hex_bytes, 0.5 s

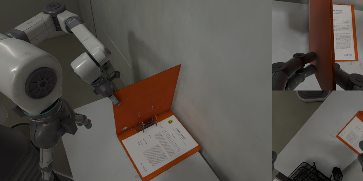R -154 433 208, 0 100 0, 32 0 95, 126, tips 0 -75 146, 12 74 147, -12 74 147. L -86 698 557, 40 91 9, 44 -10 -89, 2, tips 0 10 145, 12 -10 147, -12 -10 147. Camera 1736, -1 75 66, 100 1 0

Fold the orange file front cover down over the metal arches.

7F27FD7FF8008008000008008008008008008008008008007C3B4E901AD8985A25FFF8007AC7D380083D7E280083B7E2
